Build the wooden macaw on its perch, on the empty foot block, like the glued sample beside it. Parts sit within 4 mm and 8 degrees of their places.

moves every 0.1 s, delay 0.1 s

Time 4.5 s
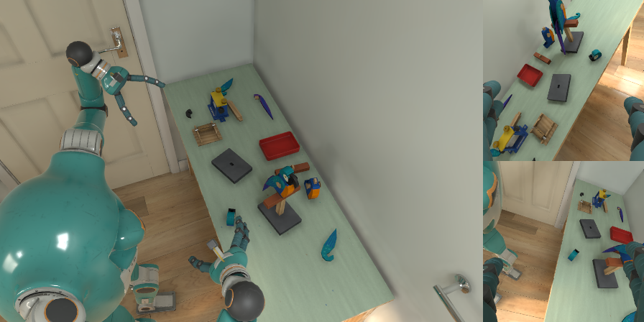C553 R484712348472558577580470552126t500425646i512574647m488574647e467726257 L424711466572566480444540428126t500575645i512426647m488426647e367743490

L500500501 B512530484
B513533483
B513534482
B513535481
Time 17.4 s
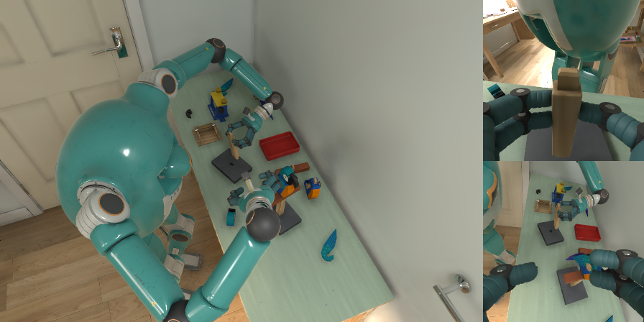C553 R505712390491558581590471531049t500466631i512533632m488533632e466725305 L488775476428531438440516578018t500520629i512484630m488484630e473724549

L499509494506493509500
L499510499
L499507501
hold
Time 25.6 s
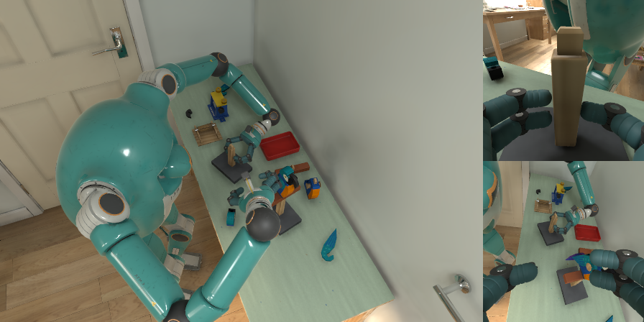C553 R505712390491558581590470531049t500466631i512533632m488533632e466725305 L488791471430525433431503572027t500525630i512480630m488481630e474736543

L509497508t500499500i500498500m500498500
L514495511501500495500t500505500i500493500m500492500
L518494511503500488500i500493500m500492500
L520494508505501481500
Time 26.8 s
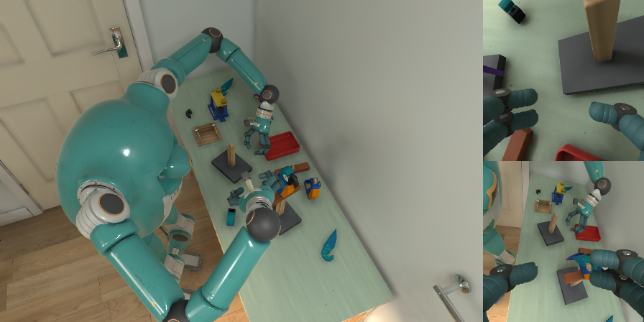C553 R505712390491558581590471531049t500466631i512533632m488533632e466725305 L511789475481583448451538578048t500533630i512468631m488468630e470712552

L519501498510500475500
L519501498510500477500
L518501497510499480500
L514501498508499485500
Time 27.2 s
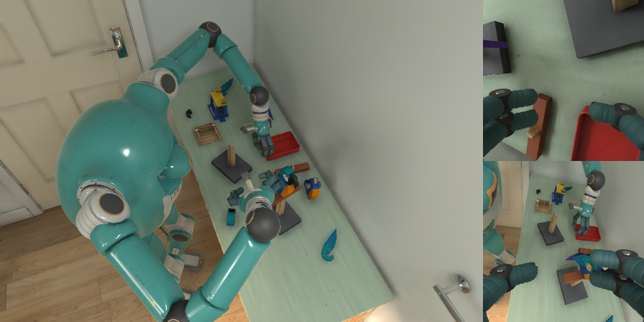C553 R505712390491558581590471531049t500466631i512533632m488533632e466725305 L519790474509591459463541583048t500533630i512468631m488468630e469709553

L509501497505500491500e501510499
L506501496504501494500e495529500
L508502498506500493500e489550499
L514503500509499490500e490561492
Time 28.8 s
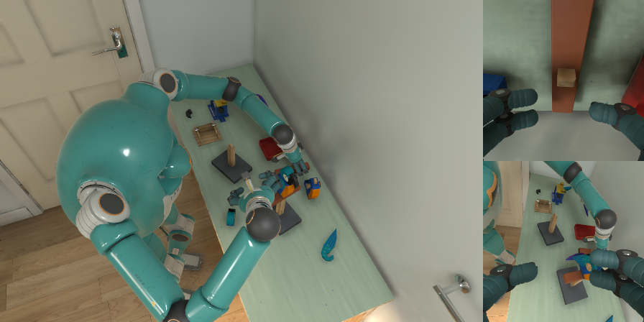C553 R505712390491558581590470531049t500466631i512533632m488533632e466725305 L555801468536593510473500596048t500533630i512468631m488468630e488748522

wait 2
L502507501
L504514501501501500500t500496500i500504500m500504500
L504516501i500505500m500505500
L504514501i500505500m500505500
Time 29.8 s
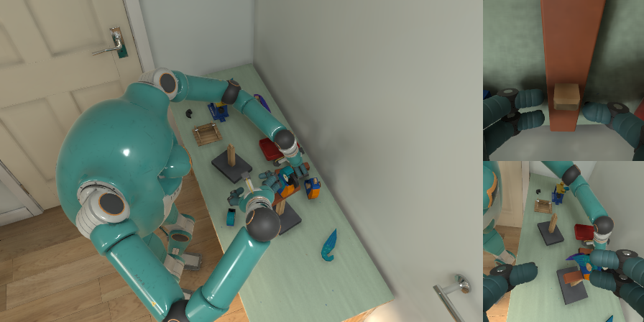C553 R505712390491558581590470531049t500466631i512533632m488533632e466725305 L558809468536593510475500597034t500526630i512475630m488475630e487751520

Lt500498500i500505500m500505500
Lt500497500i500505500m500505500
Lt500496500i500505500m500505500
Lt500500499i500501500m500501500
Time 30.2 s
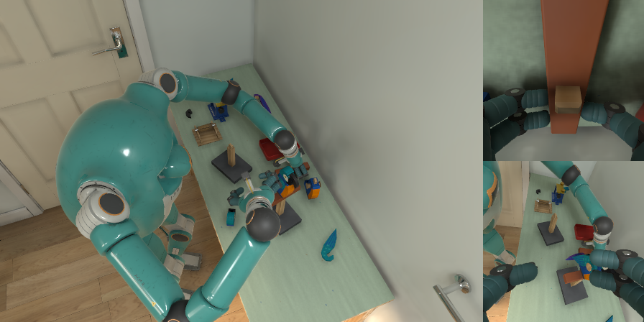C553 R505712390491558581590470531049t500466631i512533632m488533632e466725305 L558809468536593510475500597026t500524630i512480631m488481631e487751520

Lt500495497i500504498m500503498
Lt500490494i500508496m500508496
L500499500t500486492i500511494m500510494
L500494500t500487494m500510495
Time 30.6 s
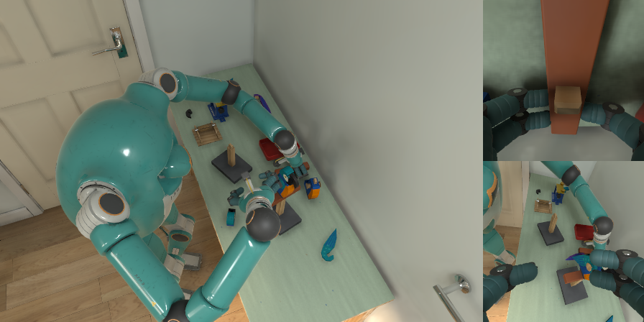C553 R505712390491558581590471531049t500466631i512533632m488533632e466725305 L558809468536593510475500597023t500522629i512482630m488482630e487751520

L499487500t500486494i500512495m500512495
L494479501498505501500
L488473502497511503500
L479471504496518504500
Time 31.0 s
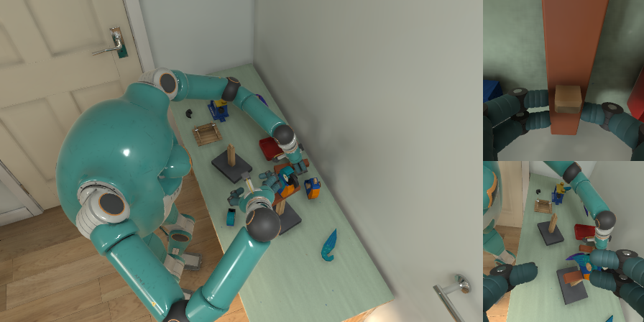C553 R505712390491558581590470531049t500466631i512533632m488533632e466725305 L556802469536593506480501598022t500522629i512482630m488482630e487749522

L473470505494523504500
L471471504494526503500e483474535
L473474503495527502500
L475477502496527501500
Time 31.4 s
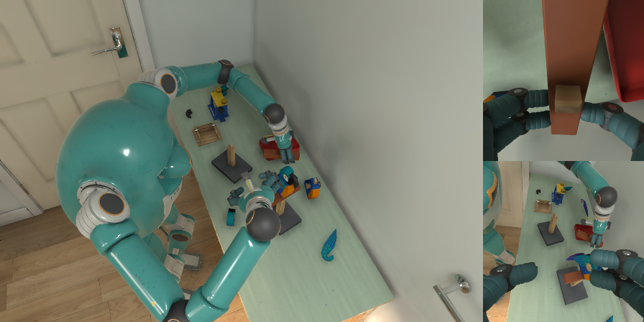C553 R505712390491558581590471531049t500466631i512533632m488533632e466725305 L544789470531594487515508599022t500522629i512482630m488483630e481739536

L476478501497527500500
L476480501497526499500
L477482500497526499500
L477483500498527498500
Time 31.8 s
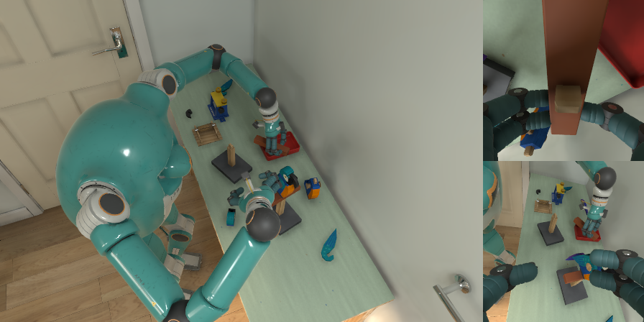C553 R505712390491558581590470531049t500466631i512533632m488533632e466725305 L532779471523592470557513581022t500522629i512482630m488483630e472727548

L478484500499527497500
L478485499500527497500
L478486498500527496500
L477487498500526496500
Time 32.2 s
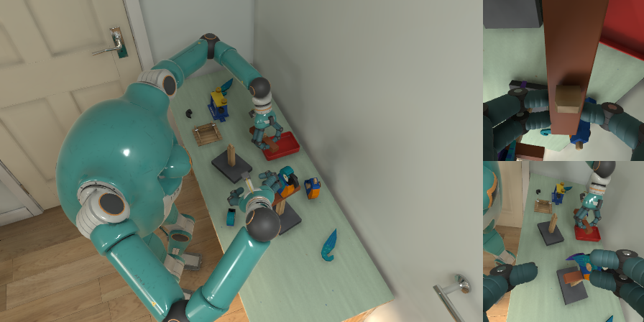C553 R505712390491558581590470531049t500466631i512533632m488533632e466725305 L523773470515591462583509556022t500522629i512482630m488483630e468721552

L477488498500526496500
L478489498500527496500
L477490497501527497500
L476491497501527497500
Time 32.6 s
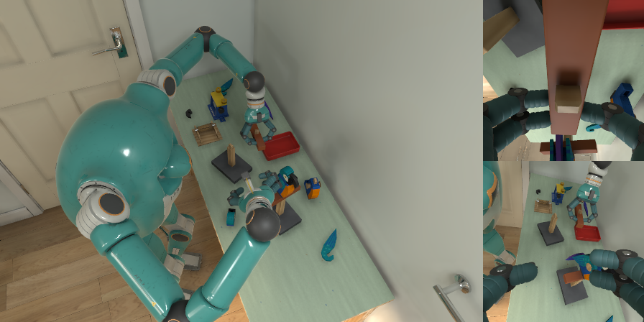C553 R505712390491558581590470531049t500466631i512533632m488533632e466725305 L512768470505590457598503519022t500522629i512482630m488483630e464715555

L475491497501527497500
L474493496501526497500
L473494495501526498500
L473496495502527499500
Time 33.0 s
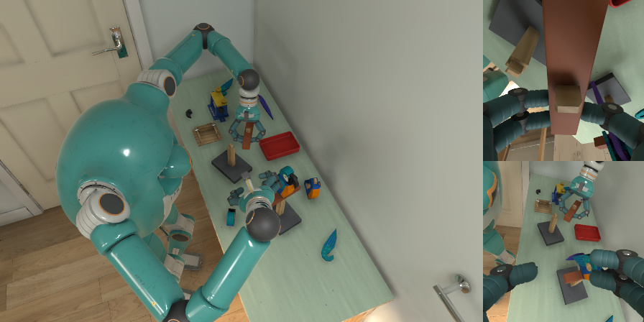C553 R505712390491558581590471531049t500466631i512533632m488533632e466725305 L499764468491591460596497473022t500522629i512482630m488483630e464712555

L472498495502527499500
L469500495501527500500
L468503495501526501500
L475508495501521501500
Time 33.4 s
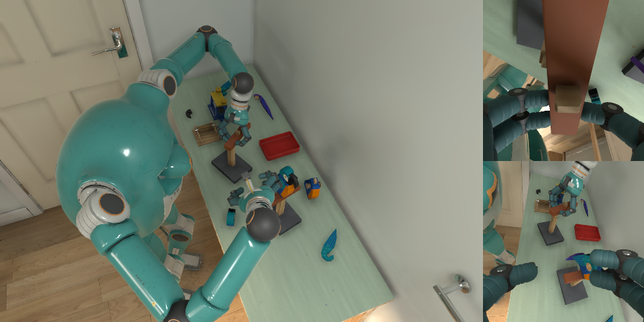C553 R505712390491558581590471531049t500466631i512533632m488533632e466725305 L487764467479592467580497441022t500522629i512482630m488483630e466714554

L483511497501515501500
L491512499500508501500
L497511500
L500507500i500512494
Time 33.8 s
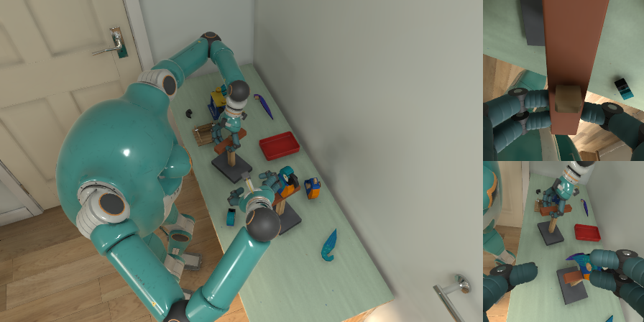C553 R505712390491558581590471531049t500466631i512533632m488533632e466725305 L480768466472592472567498426022t500522629i512482630m488483630e469719552

L501502500
hold
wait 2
L500501501501500500500
L500502502
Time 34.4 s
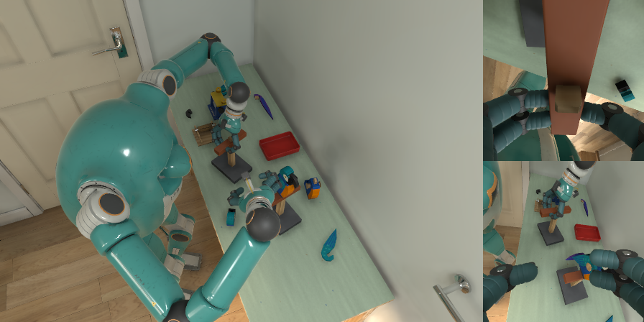C553 R505712390491558581590470531049t500466631i512533632m488533632e466725305 L480769466472592472568498427022t500522629i512482630m488483630e469721552

L500503503
L500503503
L500503503
L500503503501501499500
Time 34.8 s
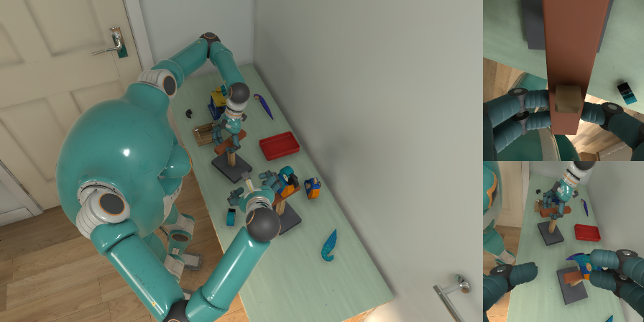C553 R505712390491558581590470531049t500466631i512533632m488533632e466725305 L480771467472592472568498427022t500522629i512482630m488483630e468720552

L500504502
L500504501
L500504501
L500504500
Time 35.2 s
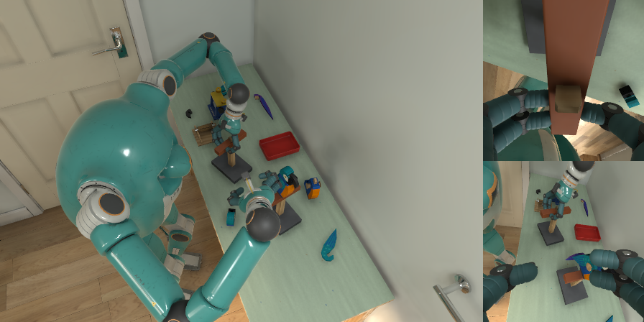C553 R505712390491558581590471531049t500466631i512533632m488533632e466725305 L481772468473592473567498426022t500522629i512482630m488483630e467721553

L500504500
L500505500
L500505500
L500505500
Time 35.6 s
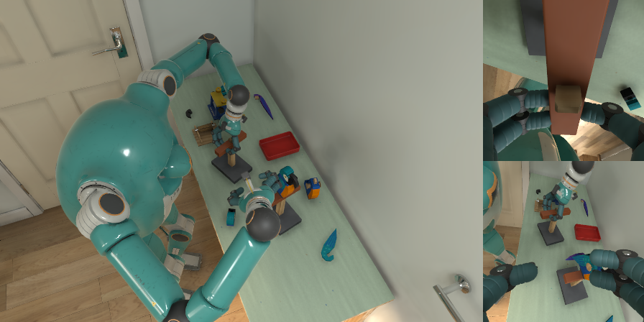C553 R505712390491558581590471531049t500466631i512533632m488533632e466725305 L481774468473592473567498426022t500522629i512482630m488483630e467722553

L500505499
L500505499
L501504500
L500500500
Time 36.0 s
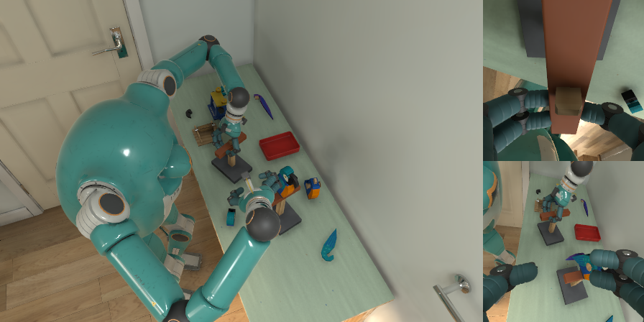C553 R505712390491558581590470531049t500466631i512533632m488533632e466725305 L481776467473592473567498426022t500522629i512482630m488483630e467723552

hold
hold
hold
hold
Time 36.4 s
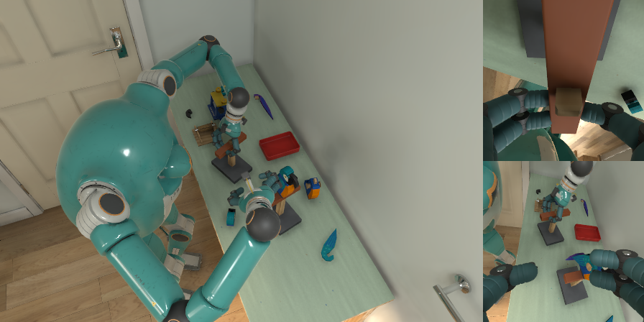C553 R505712390491558581590471531049t500466631i512533632m488533632e466725305 L481776467473592473567498426022t500522629i512482630m488483630e467723552

hold
Lt500488495i500512494
L500500501t500494498i500506498m500506498
L501499501t500500499i500500501m500500501
Lt500501500i500498500m500498500
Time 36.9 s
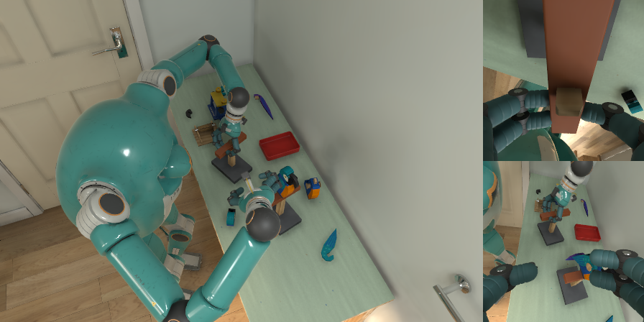C553 R505712390491558581590470531049t500466631i512533632m488533632e466725305 L481776467473592473567498426023t500523630i512482630m488483631e467723552

Lt500502499i500497499m500497499
Lt500503500i500496499m500496499
Lt500507500i500491500m500491500
Lt500505500i500493500
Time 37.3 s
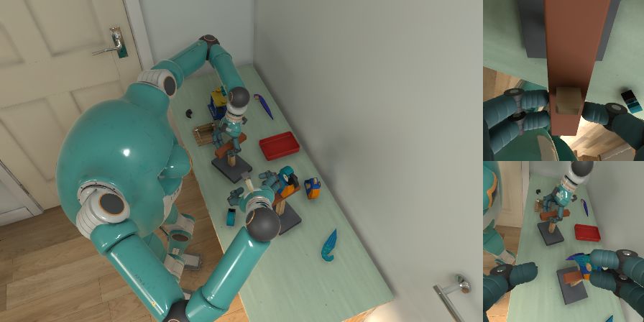C553 R505712390491558581590470531049t500466631i512533632m488533632e466725305 L481776468473592473567498426030t500526629i512478630m488479630e467723552

L501495501t500502500m500495500
L503488503t500499500i500499500m500499500
L508478506500498499500t500502500i500497500m500497500
L513468509501496497500t500502500
